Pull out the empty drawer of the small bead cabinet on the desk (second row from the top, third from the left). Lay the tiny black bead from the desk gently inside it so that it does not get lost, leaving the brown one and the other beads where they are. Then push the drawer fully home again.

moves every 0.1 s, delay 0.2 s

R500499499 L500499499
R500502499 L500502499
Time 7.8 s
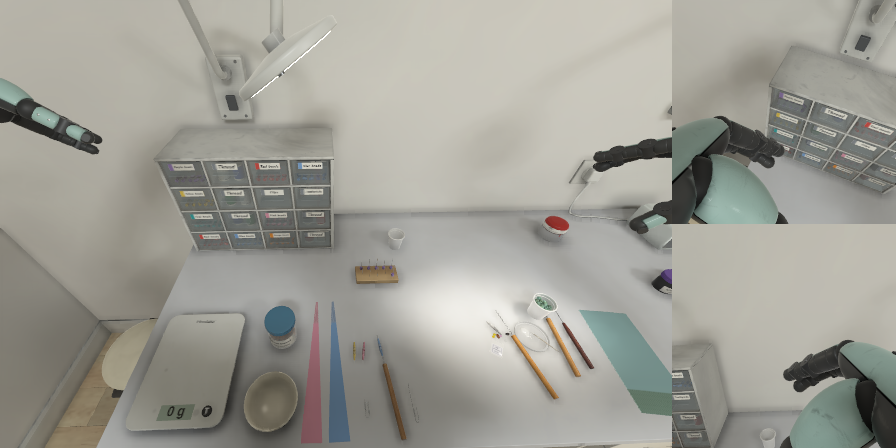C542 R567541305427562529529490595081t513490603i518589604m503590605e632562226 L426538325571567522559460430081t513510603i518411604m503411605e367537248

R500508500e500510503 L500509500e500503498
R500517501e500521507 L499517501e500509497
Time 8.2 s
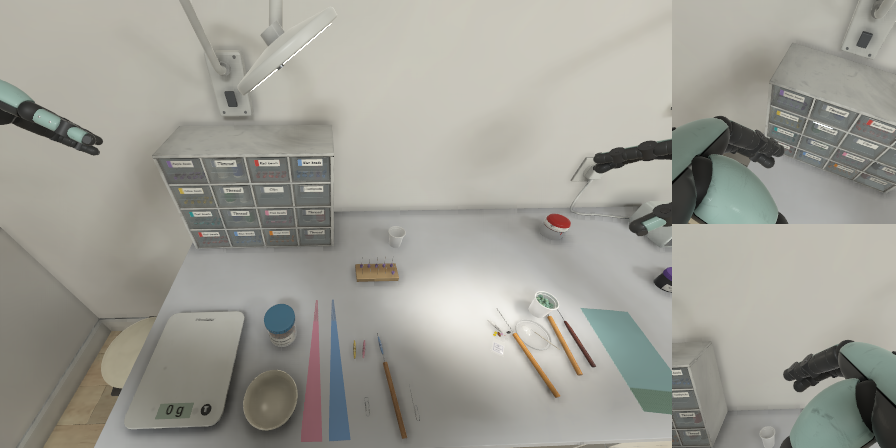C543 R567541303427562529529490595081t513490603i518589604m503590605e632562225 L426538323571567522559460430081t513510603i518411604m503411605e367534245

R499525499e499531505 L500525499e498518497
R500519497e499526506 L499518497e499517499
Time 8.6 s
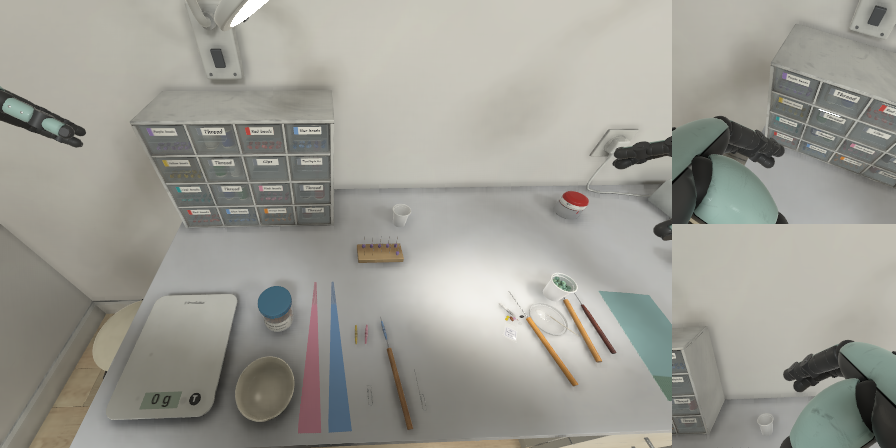C546 R567539296427562528529491595081t513490603i518589604m503590605e632562220 L426537316571567522559460430081t513510603i518411604m503411605e367528235

R500516498e500526510 L500516498e500522502
R500510497501500500500e500523512 L500510497e500522504
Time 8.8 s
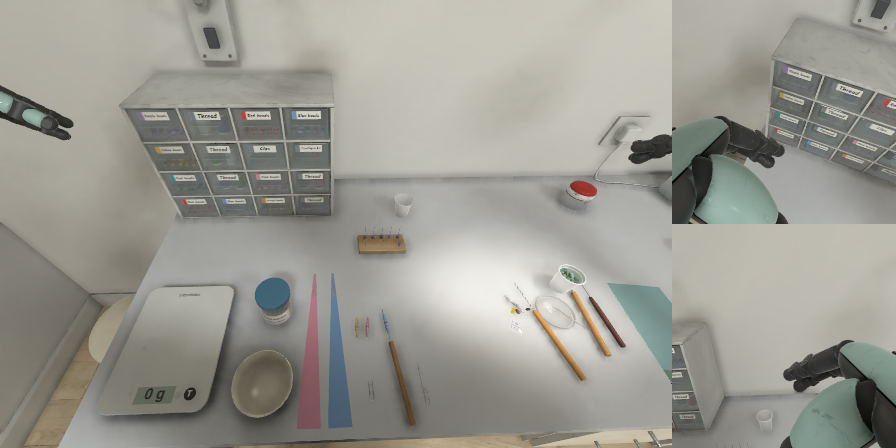C548 R567538293427562528529491595081t513490603i518589604m503590605e632563219 L426535313571567522559460430081t513510603i518411604m503411605e367527233

R500502496 L500501495501500500500e500513502
hold
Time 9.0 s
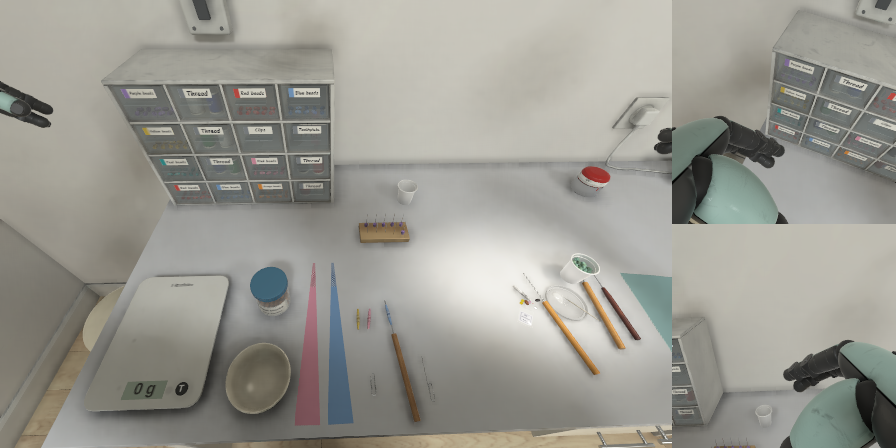C550 R568533288427562529529490595081t513490603i518589604m503590605e632561217 L426531308571567522559460430081t513510603i518411604m503411605e367525229

hold
hold
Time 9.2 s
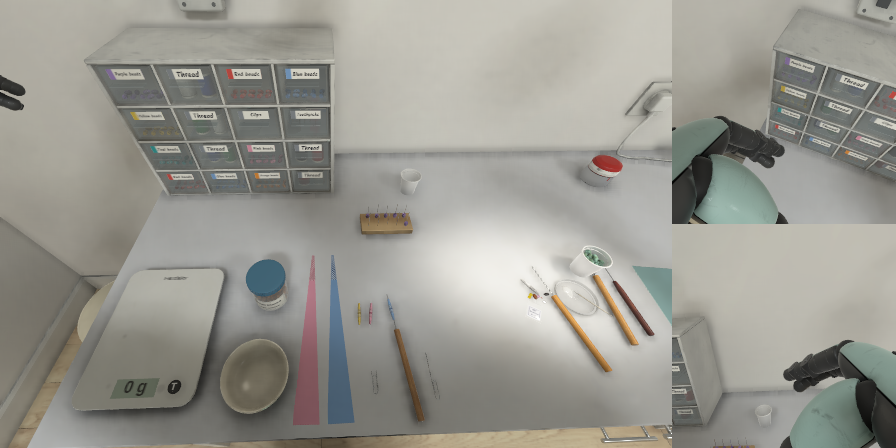C550 R568531286427562529529490595081t513490603i518589604m503590605e632560216 L426528306571567522559461430081t513510603i518411604m503411605e367524227

hold
hold
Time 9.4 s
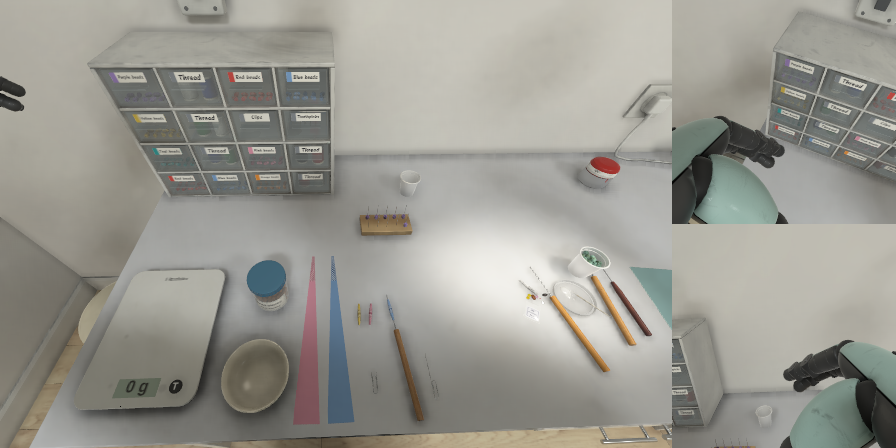C550 R568532287427562529529490595081t513490603i518589604m503590605e632561217 L426529307571567522559461430081t513510603i518411604m503411605e367524228

Rm500497500
Ri498500500m500480498
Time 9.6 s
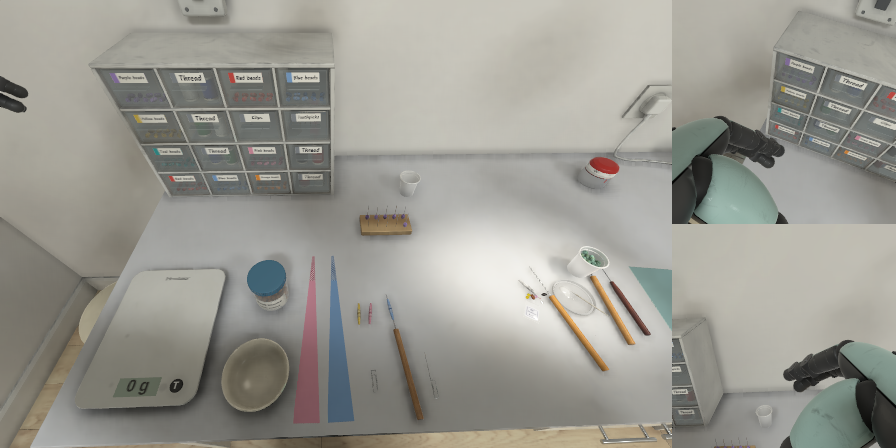C550 R568532287427562529529490595081t513490603i518589604m503590605e632561217 L426529307571567522559460430081t513510603i518411604m503411605e367524228

Ri496500500m501457483
Ri496500500m502454463
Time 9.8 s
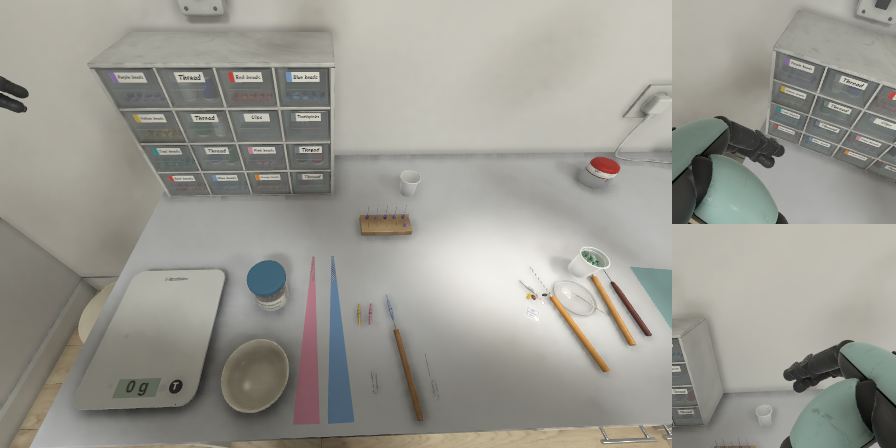C550 R568532287427562529529490595081t513490603i517589604m503583605e632561216 L426529307571567522559460430081t513510603i518411604m503411605e367524228

Ri497500500m501472464
Rm501490478
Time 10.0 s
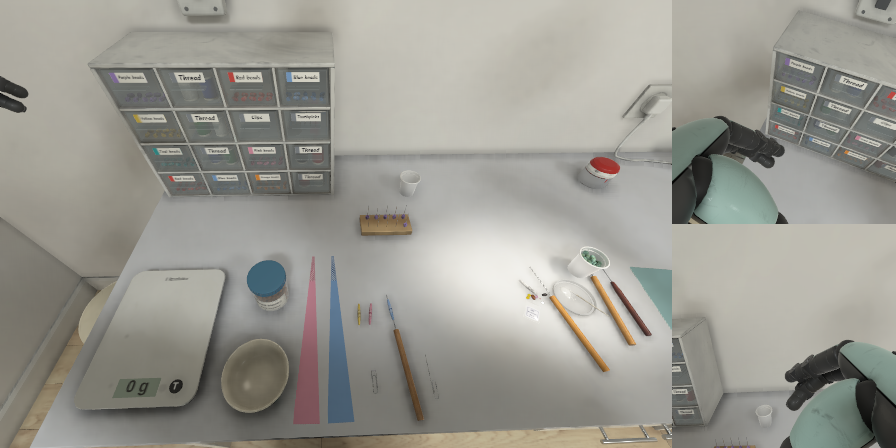C550 R568532287427562529529490595066t513490603i514589604m504547588e632561217 L426529307571567522559460430081t513510603i518411604m503411605e367524228

hold
Rm500499495
